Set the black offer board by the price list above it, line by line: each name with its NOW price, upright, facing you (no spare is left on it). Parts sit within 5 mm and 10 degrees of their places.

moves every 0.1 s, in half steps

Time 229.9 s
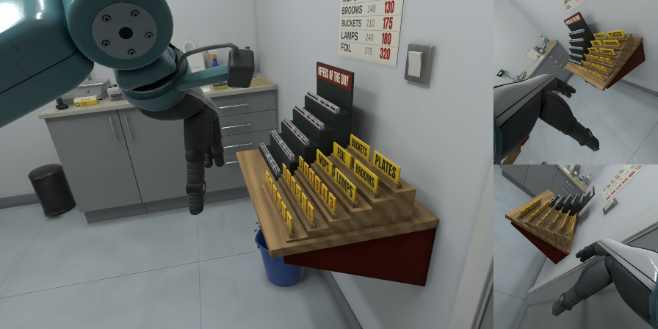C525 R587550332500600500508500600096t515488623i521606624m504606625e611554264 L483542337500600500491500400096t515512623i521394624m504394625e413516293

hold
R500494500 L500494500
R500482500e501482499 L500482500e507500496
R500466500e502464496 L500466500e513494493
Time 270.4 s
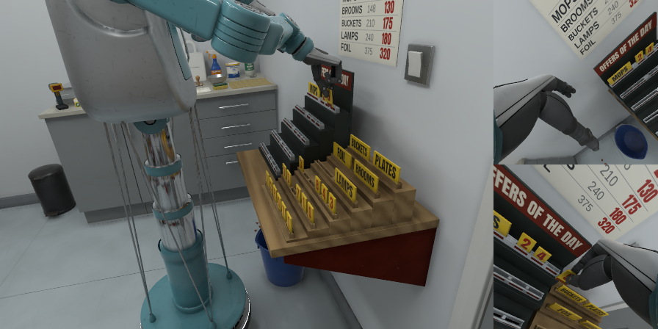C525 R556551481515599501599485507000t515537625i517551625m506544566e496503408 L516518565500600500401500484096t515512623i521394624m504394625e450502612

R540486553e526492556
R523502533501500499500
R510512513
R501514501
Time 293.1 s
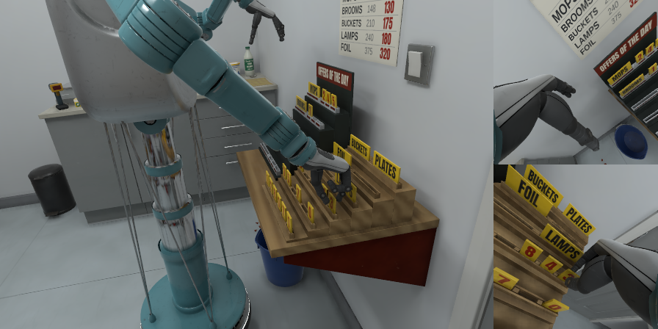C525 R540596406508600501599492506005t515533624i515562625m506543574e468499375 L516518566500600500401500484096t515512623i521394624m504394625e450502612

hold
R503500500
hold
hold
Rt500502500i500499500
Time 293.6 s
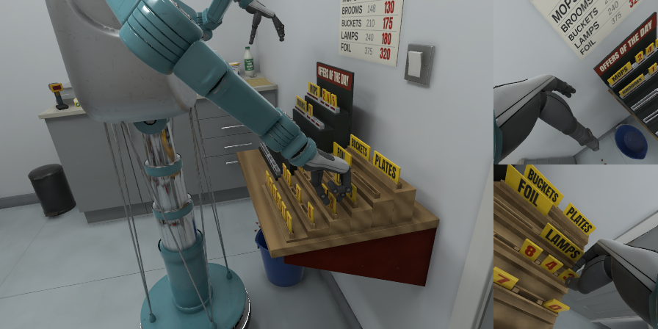C525 R540596405508600501599492506005t515533624i515562625m506543574e468500375 L516518566500600500401500484096t515512623i521394624m504394625e450502612

R501502501t500504500i500496500
R503502500
Rt500504500i500496500
Rt500504500i500496500m500500501
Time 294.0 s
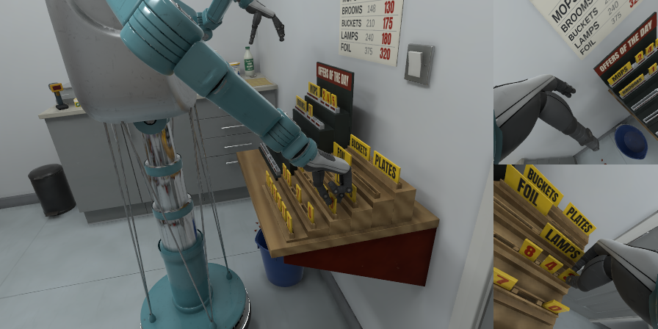C525 R540596406508600501599492506000t515537624i516557625m506543574e468500375 L516518566500600500401500484096t515512623i521394624m504394625e450502612

R500498500t500504500i500496500
R500486500t500504500i501496500
R500470500t500501500i500499500e503474489
R499448501t501504498i501495498m500500498
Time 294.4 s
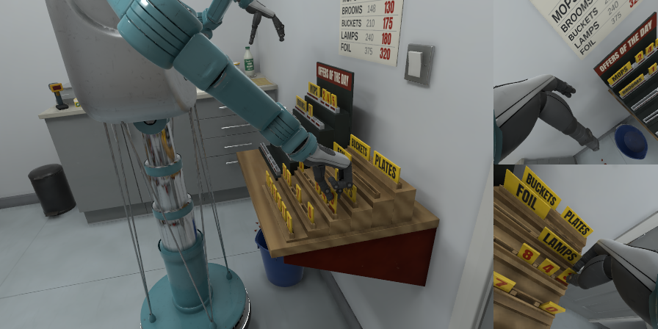C525 R540592406509600501599491506000t515539625i516555626m506543574e468497374 L516518566500600500401500484096t515512623i521394624m504394625e450503612

R500428506t501505498i501494498m500500497
R501412516t501507498i501493498m500500497
R502402528t500507498i501494498m500500497
R503404550m500500497
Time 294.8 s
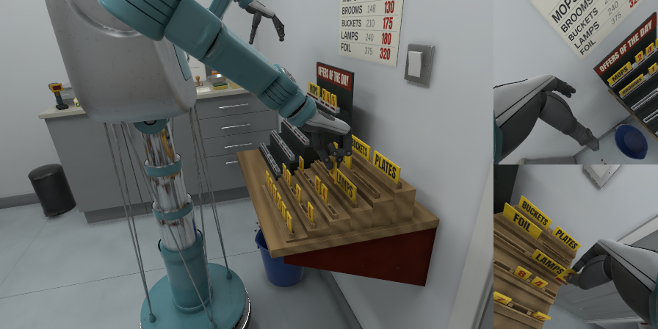C525 R541573410509600501599491506000t515539624i516554625m506543570e466487369 L516518565500600500401500484096t515512623i521394624m504394625e450503612

R507414568m500500497
R508430584
R509444596m500500497e542504524
R509458605
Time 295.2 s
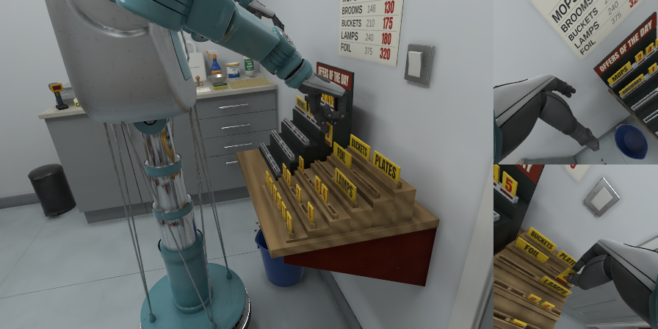C525 R542559429509600501599491506000t515540624i517554625m506543567e471485371 L516518565500600500401500484096t515512623i521394624m504394625e450503612

R509470608
R509480611
R510486612t501506498m500501499
R510494612e565530576
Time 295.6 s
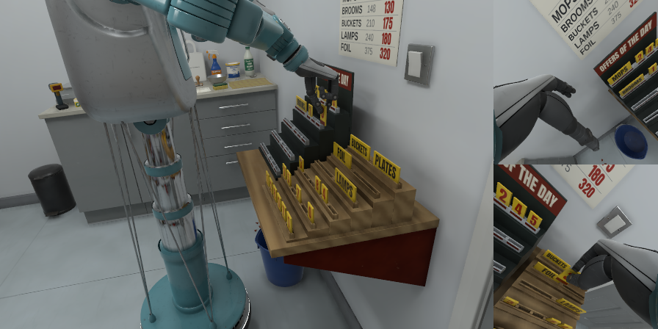C525 R544555452508600501599492506000t515540624i517554625m506544566e484491383 L516518565500600500401500484096t515512623i521394624m504394625e450503612

R510500612e562528585
R509506613e556528590
R509510613e547530596
R509516611e539528599
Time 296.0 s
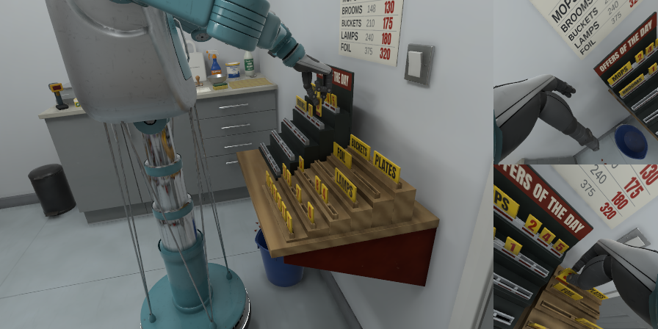C525 R546556476508600501599492506000t515539624i517554625m506544565e495497402 L516518566500600500401500484096t515512623i521394624m504394625e450502612

R507520606e530526598
R506522594e521522588
R505522575
R505522545
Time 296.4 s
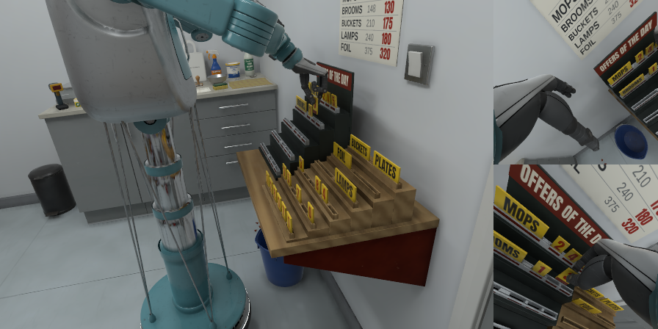C525 R547561494508600500599492506000t515539624i517554625m506544565e500502420 L516518566500600500401500484096t515512623i521394624m504394625e450502612

R502520520
R500514506
hold
hold
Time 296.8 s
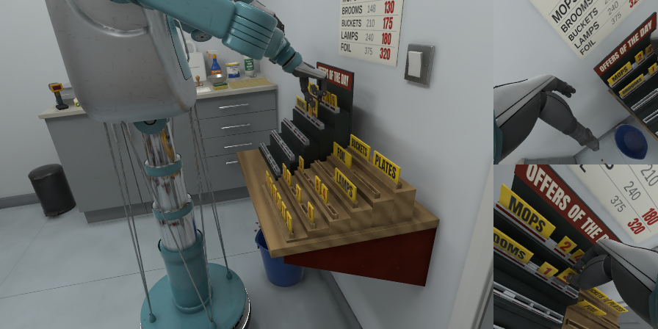C525 R547563496509600501599491506000t515539624i517554625m506544565e500504424 L516518565500600500401500484096t515512623i521394624m504394625e450502612

hold
R499506499501500499500
R497512497503500497500
R497514497
R500512500501500499500
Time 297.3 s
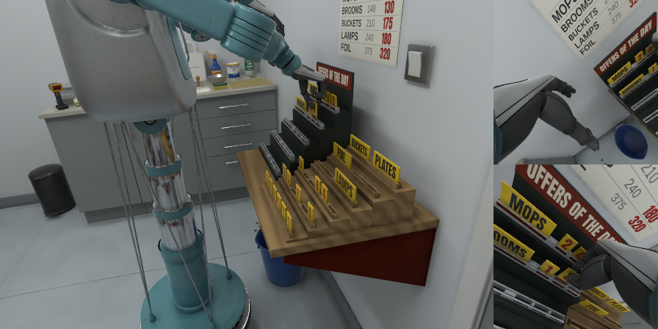C525 R547565495510600502599490506000t515539624i517554625m506544565e499505423 L516518565500600500401500484096t515512623i521394624m504394625e450502612

R500518500
R500524500
R500520500
R500510500
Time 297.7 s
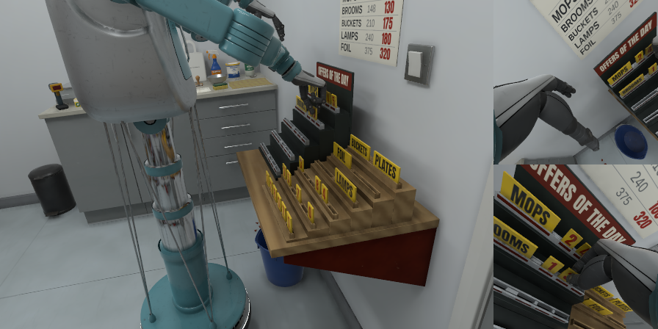C525 R547569495510599502599490506000t515539624i517554625m506544565e498507424 L516518566500600500401500484096t515512623i521394624m504394625e450502612

R500504500
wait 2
R500502500t500503499i500497499
R500504500t500499500i500499500
Ri500501500
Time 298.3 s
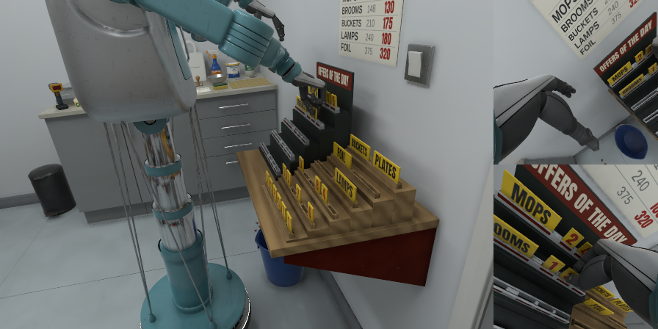C525 R547570495510599502599490506000t515538624i516555626m506544565e498507424 L516518566500600500401500484096t515512623i521394624m504394625e450502612

Rt500499500i500502500
R500500500t500498500i500503500
R500498500t500497500i499503500
R500492500t500496500i499504500m500499503
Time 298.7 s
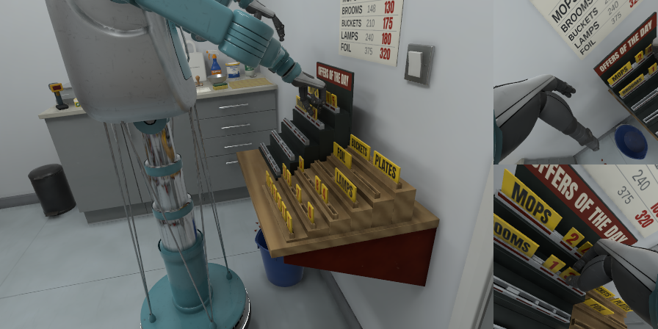C525 R547570495510599502599490506000t515536624i516558625m506544566e498508424 L516518566500600500401500484096t515512623i521394624m504394625e450502612

R500488500i499504500m500498504
R500478500t500498500m500500503
R500468497m500500502e509482492
R500464492t500499500m500500502e510478485
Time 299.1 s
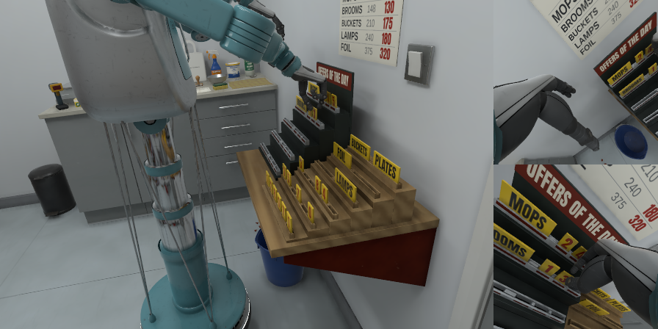C525 R547564495510599502599490506004t515533624i515561625m506543570e499506422 L516518566500600500401500484096t515512623i521394624m504394625e450502612

R496468482m500500502
R490482454m500500502
R483500427m500500502
R479512409m500500502
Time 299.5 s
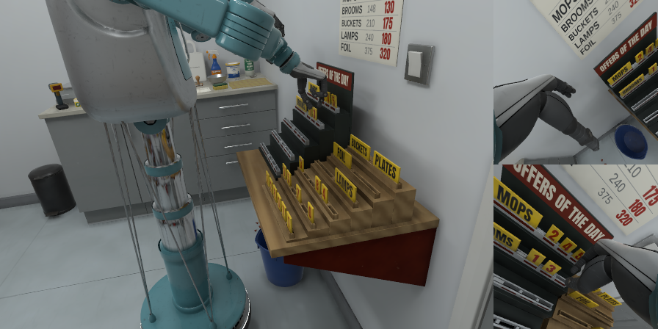C525 R544562484510599502599490506004t515533624i515561625m506543572e498503413 L516518566500600500401500484096t515512623i521394624m504394625e450503612

R480516401m500500502e467486413
R478520399
R478522399499500501500
R477524400
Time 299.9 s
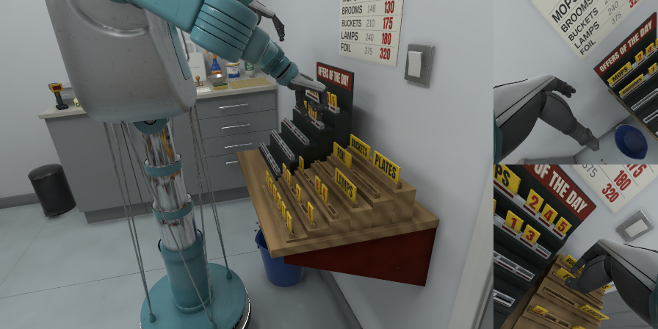C525 R540566462510600502599490506004t515533624i515561625m506543574e489500395 L516518566500600500401500484096t515512623i521394624m504394625e450502612

R480524401
R480526401e451474434
R480528401499500501500
R478530402
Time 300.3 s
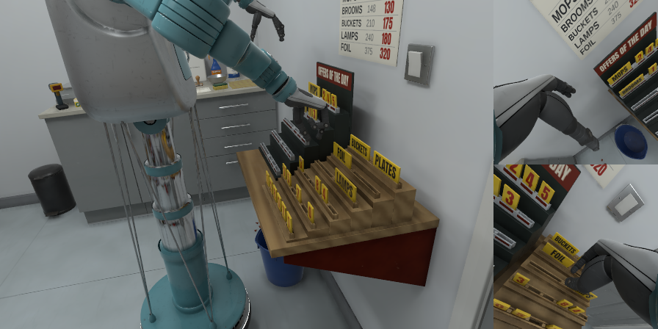C525 R535572441509600501599491506004t515533624i515561625m506543574e479496380 L516518566500600500401500484096t515512623i521394624m504394625e450502612

R478532402
R478534402
R480536403
R481542405499500501500
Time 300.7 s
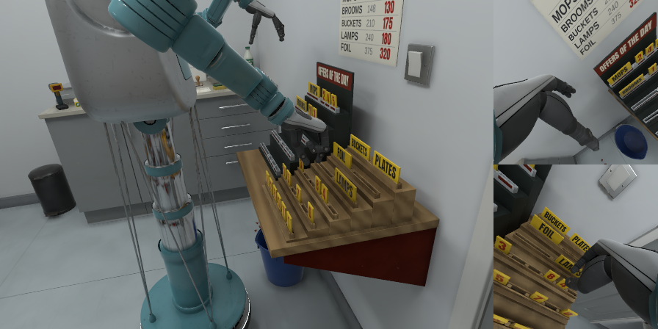C525 R531579420509600501599491506004t515533624i515561625m506543574e468491371 L516518565500600500401500484096t515512623i521394624m504394625e450502612

R481546410
R482554420
R485560432
R490562457e503522509
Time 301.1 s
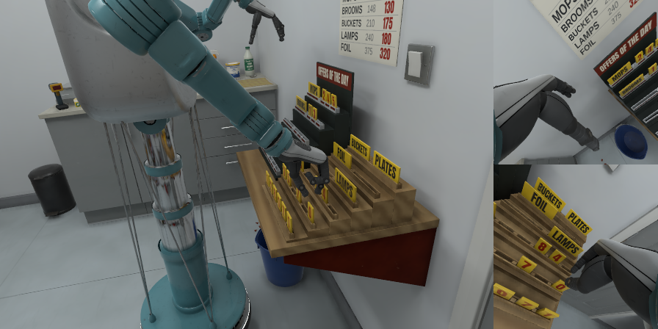C525 R527591404508600501599492506004t515533624i515561625m506543574e462491369 L516518565500600500401500484096t515512623i521394624m504394625e450502612

R496558482
R502544496
R499530499
R500514500
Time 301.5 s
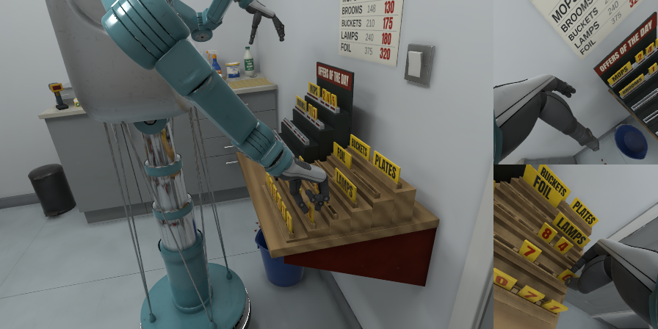C525 R527599403508600501599492506004t515533624i515561625m506543574e464497372 L516518566500600500401500484096t515512623i521394624m504394625e450502612

R500506500
hold
hold
hold
R500502503t500503500i500497500
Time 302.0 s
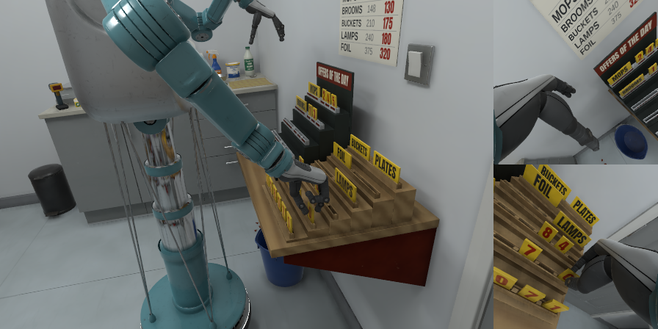C525 R527600403509600501599491506004t515533624i515561625m506543574e464498372 L516518566500600500401500484096t515512623i521394624m504394625e450502612

Rt500505500i500495500
R500502500i500495500
Rt500504500i501494500
Rt500504500i501494500
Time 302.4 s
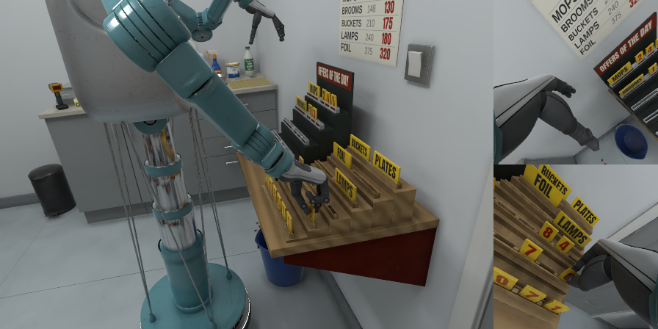C525 R527600403509600501599491506000t515538624i516556626m506543574e464498372 L516518566500600500401500484096t515512623i521394624m504394625e450502612

R500498500t500504500
R500488500t500502499i500496498
R500474500t501506498i501493497m500500498
R501454504m500500497
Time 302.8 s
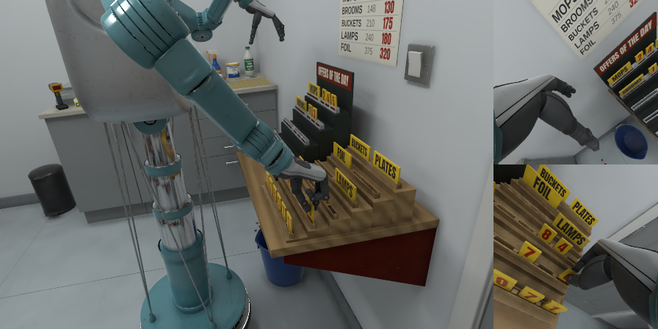C525 R527598403508600501599491506000t515538625i516553626m506543573e464496371 L516518565500600500401500484096t515512623i521394624m504394625e450503612

R504436513t501508498i501493498m500500497
R510430537m500500497
R518430563t501507498m500500497
R522438584
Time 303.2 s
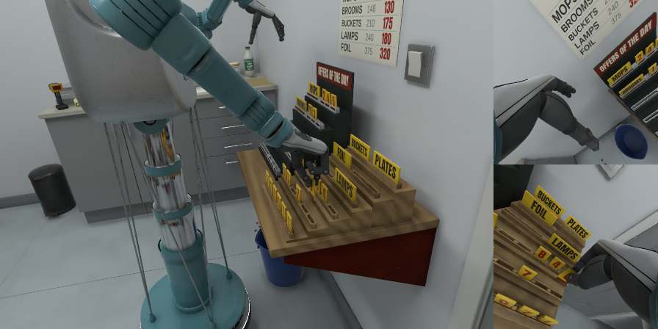C525 R529583411509600501599491506000t515539625i516554626m506543569e464489369 L516518565500600500401500484096t515512623i521394624m504394625e450502612

R525446593t501506498m500500497
R526456597e546512528
R527460598e554514537
R527464601m500501499
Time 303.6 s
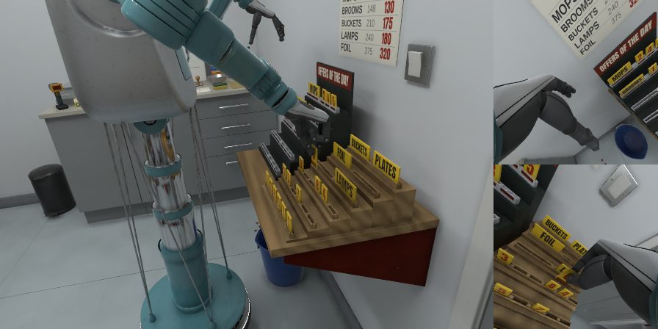C525 R535573431508600501599491506000t515539625i516553626m506543566e473491374 L516518565500600500401500484096t515512623i521394624m504394625e450502612

R527466601
R527468604
R527472604
R527474604e559518574
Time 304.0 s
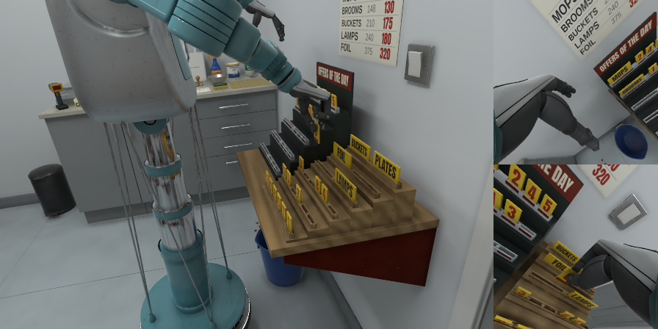C525 R540567453508600501599492506000t515539625i516553626m506544566e485497387 L516518565500600500401500484096t515512623i521394624m504394625e450502612

R529476603e556514579
R529478603e552512583
R527482601
R525486590
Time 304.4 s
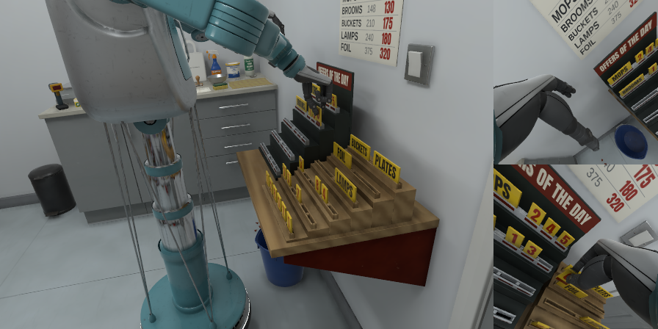C525 R546562475508600501599492506000t515539625i516553626m506544566e496500404 L516518566500600500401500484096t515512623i521394624m504394625e450503612

R520494573
R510504543
R504512518
R501512504
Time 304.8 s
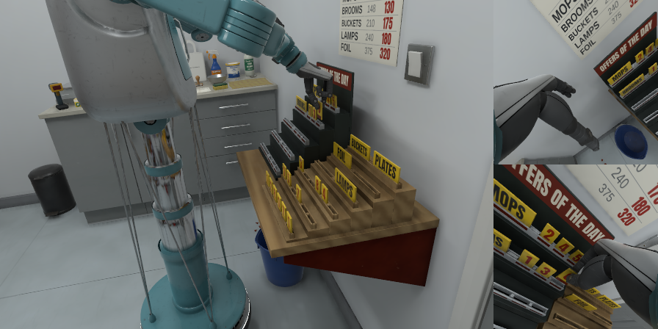C525 R549562485508600500599492506000t515539625i516553626m506544566e499502414 L516518566500600500401500484096t515512623i521394624m504394625e450502612

R500508500
hold
hold
hold
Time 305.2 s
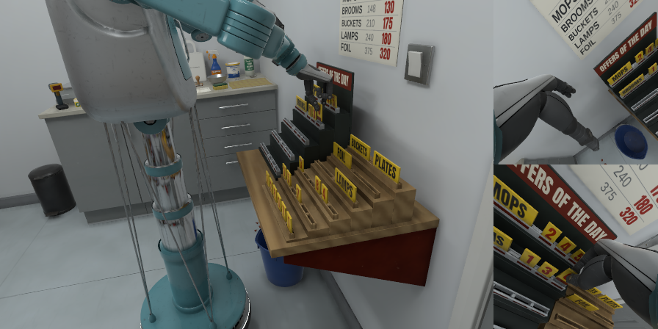C525 R549563485509600501599491506000t515539625i516553626m506544566e499502414 L516518566500600500401500484096t515512623i521394624m504394625e450503612

R500504500
R500508500501500501500
R500512500
R500514500
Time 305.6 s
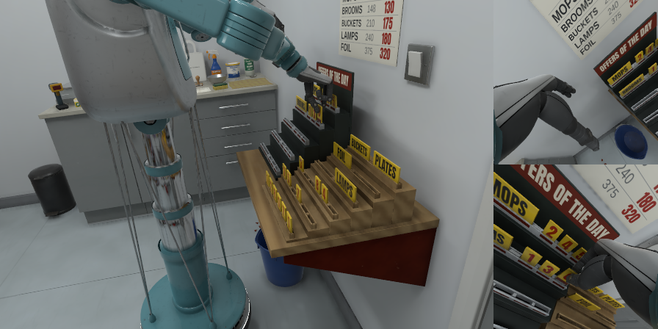C525 R549565485508600501599492506000t515539625i516553626m506544566e498503414 L516518566500600500401500484096t515512623i521394624m504394625e450503612

R500518500
R500522500
R500520500e501502507
R499512501
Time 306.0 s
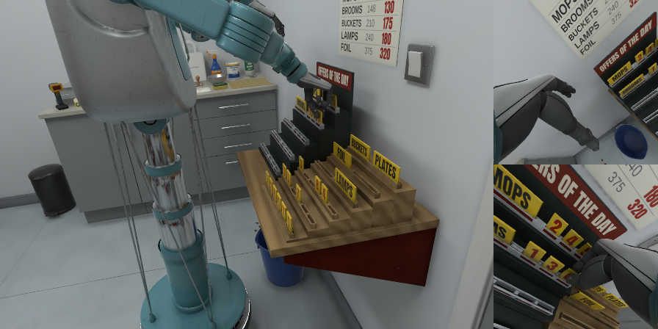C525 R549569485508600501599492506000t515539625i516553626m506544566e498504415 L516518566500600500401500484096t515512623i521394624m504394625e450502612

R500504500
hold
hold
Rt501503499i501497499
R500504500t499500500i500499500
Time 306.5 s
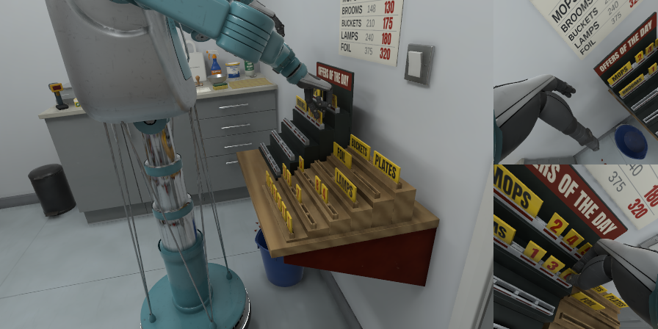C525 R549570485508600501599492506000t515538625i516554626m506544566e498504415 L516518566500600500401500484096t515512623i521394624m504394625e450502612

Rt500499500i500501500
R500502500t500498500i500501500
R500498500t501498500i500502500
Rt500497500i499503500
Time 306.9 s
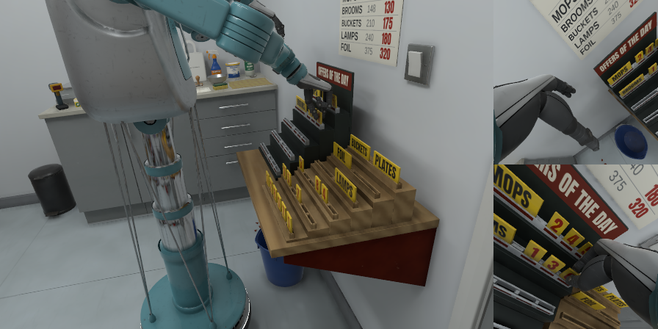C525 R549570485508600501599492506000t515536625i516556626m506544566e498504415 L516518566500600500401500484096t515512623i521394624m504394625e450502612

R500494500t500495500i499506500m500500502
R500488500t500497500m500501504
R500478500
R500468500m500500502
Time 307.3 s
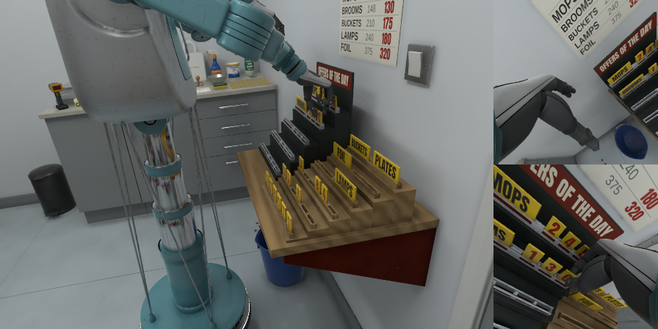C525 R549567485508600501599492506005t515533625i515561626m506545570e498504415 L516518566500600500401500484096t515512623i521394624m504394625e450502612

R499460496m500500502
R499458487i500500499m500500502
R512472466m500500502
R530490447
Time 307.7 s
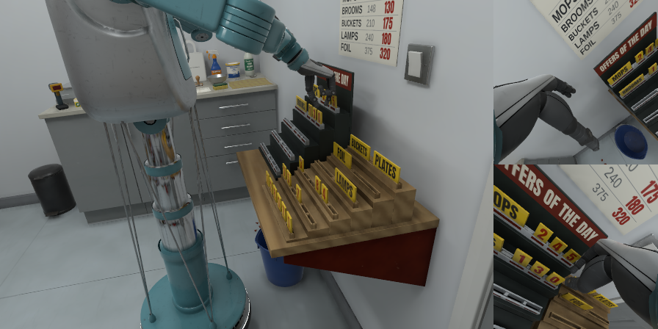C525 R550560480508600501599492506005t515533625i516561625m506545572e498500411 L516518566500600500401500484096t515512623i521394624m504394625e450502612

R548510432m500499501e492480460
R558526425m500499501
R564536425m500499501
R562544429499500499500m500499501
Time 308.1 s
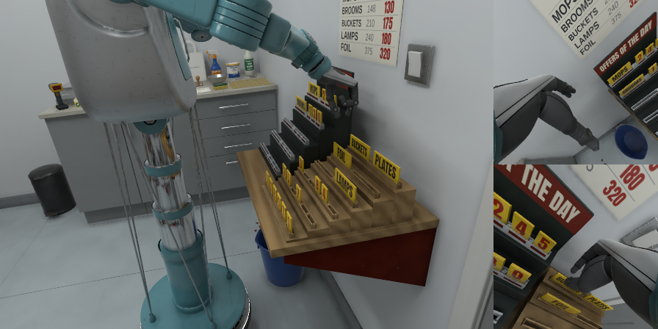C525 R563565465508600501600492506005t515533625i516561625m506544573e497498404 L516518565500600500401500484096t515512623i521394624m504394625e450502612

R557554438
R546562447m500500501
R529562470
R512560489
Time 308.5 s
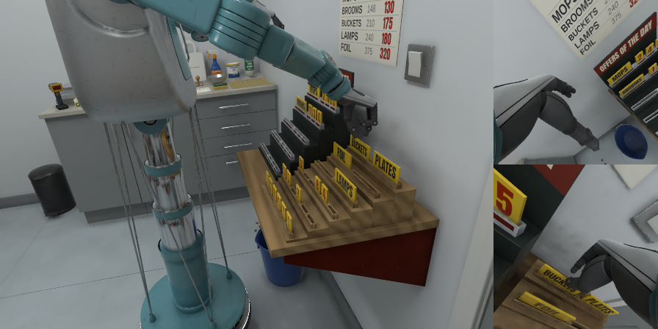C525 R571578456508600501599492506005t515533625i516561625m506544574e495502406 L516518565500600500401500484096t515512623i521394624m504394625e450502612

R503546497
R500530500
R500514500
R499508501
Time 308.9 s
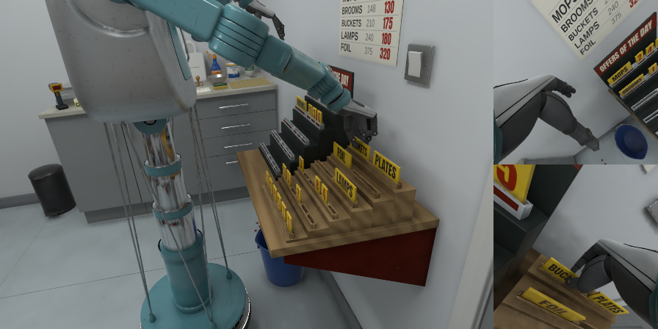C525 R571584456508600501599492506005t515533625i516561625m506544574e495505409 L516518565500600500401500484096t515512623i521394624m504394625e450502612

hold
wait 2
R500500500t500506500i500496501
R500502500
Rt500506500i501494500
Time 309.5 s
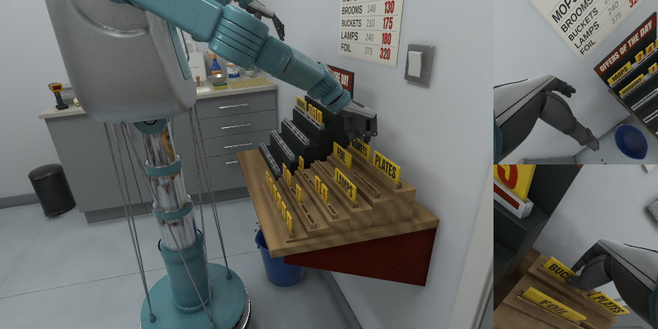C525 R571584456509600501599491506000t515537625i516558626m506544574e495506409 L516518565500600500401500484096t515512623i521394624m504394625e450502612

Rt500506500i501492499
Rt500502499i501495499
R500498500t500505498i501494498m500500498
R500488500t501507497i501494497m500500497
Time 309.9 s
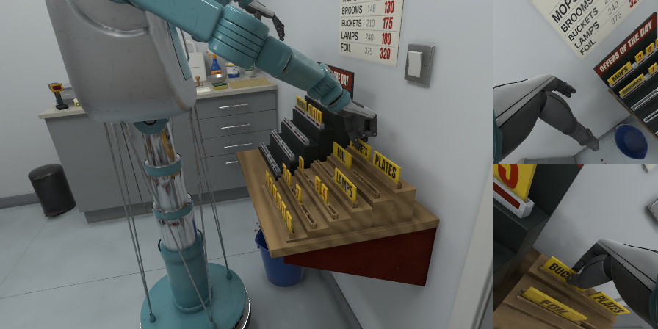C525 R571584456508600501599491506000t515539625i516554626m506544574e495506409 L516518566500600500401500484096t515512623i521394624m504394625e450502612

R500472500t501508498i501493498m500500497e506480486
R492456500m500500497
R480444500m500500497
R462432501
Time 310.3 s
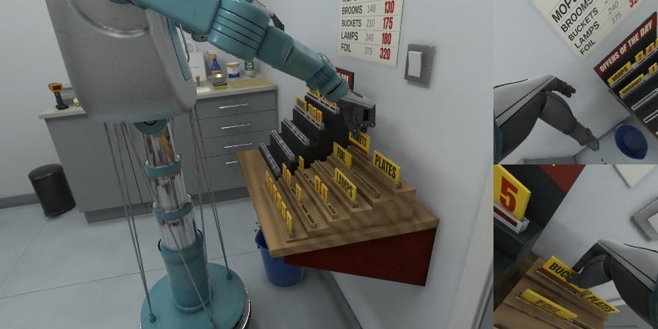C525 R569576456509600501599491506000t515540625i516554626m506544570e495501404 L516518566500600500401500484096t515512623i521394624m504394625e450503612

R446424504m500500497
R435422515
R430426531m500500497e495470472
R428436549e506478494
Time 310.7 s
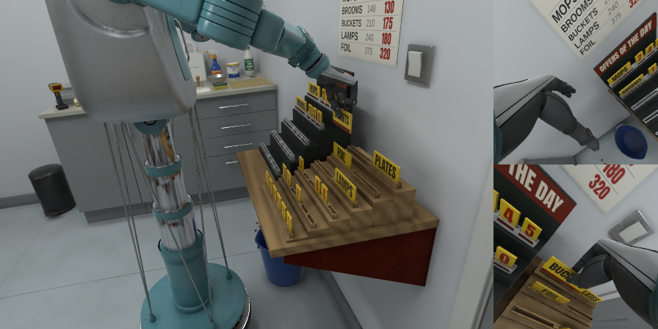C525 R556559459509600501599491506000t515539625i516554626m507544567e492495395 L516518565500600500401500484096t515512623i521394624m504394625e450503612

R431450566e514492517
R436468583e523508542
R443486593e528518561
R451502599e528526578
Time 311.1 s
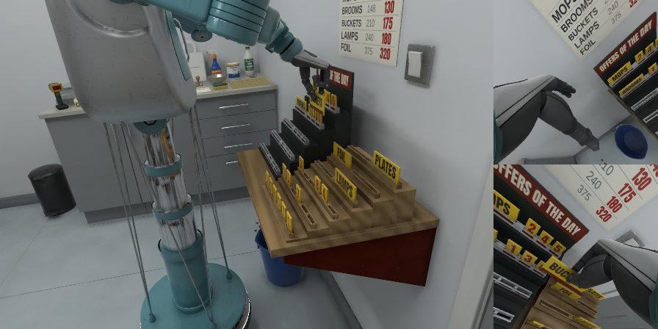C525 R543552475509600501599491506000t515539625i516554626m507544565e496496402 L516518565500600500401500484096t515512623i521394624m504394625e450503612

R458512604e523530588
R464522604e519532595
R469528604e512532599
R474536603e503530599
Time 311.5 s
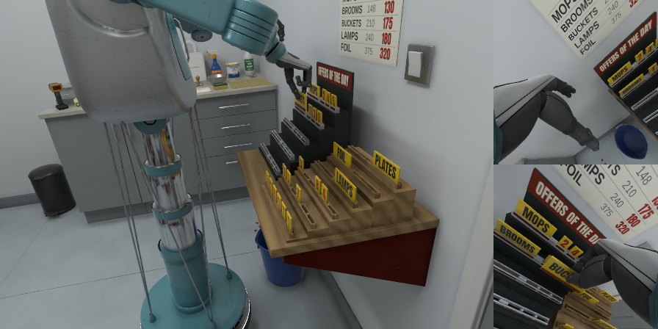C525 R535556497508600500599492506000t515539625i516554626m507544565e500502422 L516518566500600500401500484096t515512623i521394624m504394625e450503612

R478540601e495528599
R481544599e489526599
R484548596
R488546583
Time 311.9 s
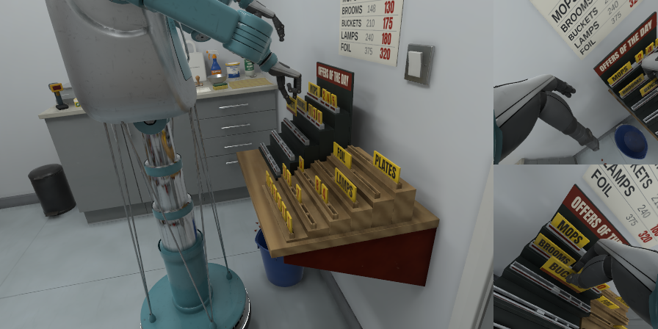C525 R531565518508600500599492506000t515539625i516554626m507544565e498508444 L516518566500600500401500484096t515512623i521394624m504394625e450503612

R493540565
R496532537
R498526516
R500516503
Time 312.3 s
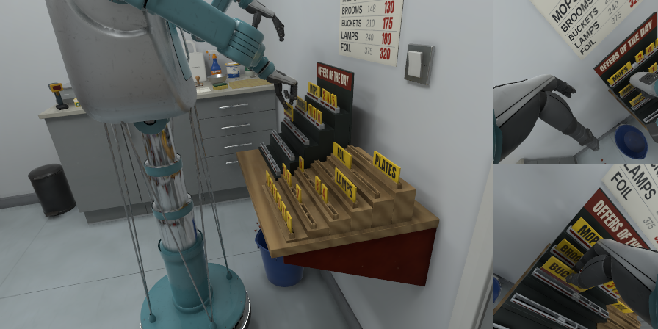C525 R530573527508600500599492506000t515539625i516554626m507544565e494511454 L516518566500600500401500484096t515512623i521394624m504394625e450503612

hold
hold
R500500500
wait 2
R500508500501498499500
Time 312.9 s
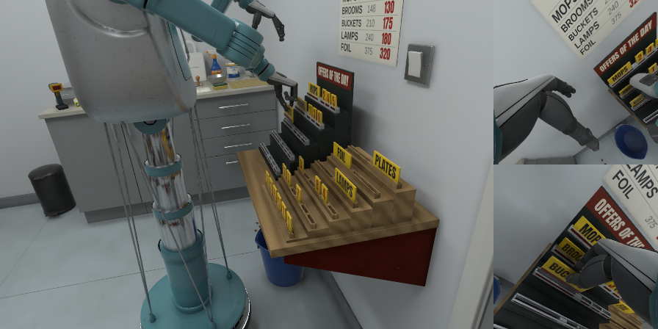C525 R530573527509600501599491506000t515539625i516554626m507544565e494512454 L516518566500600500401500484096t515512623i521394624m504394625e450503612

R499516499504498496500
R499518499
R500516500
R500520500
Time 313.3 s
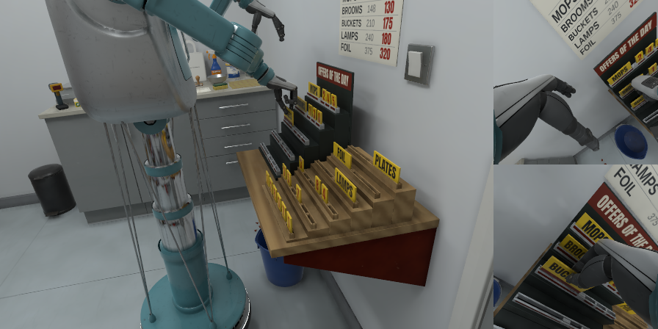C525 R530577527510599503599489507000t515539625i516554626m507544565e492513453 L516518565500600500401500484096t515512623i521394624m504394625e450503612

R500524500
R500518500
R500510500
hold
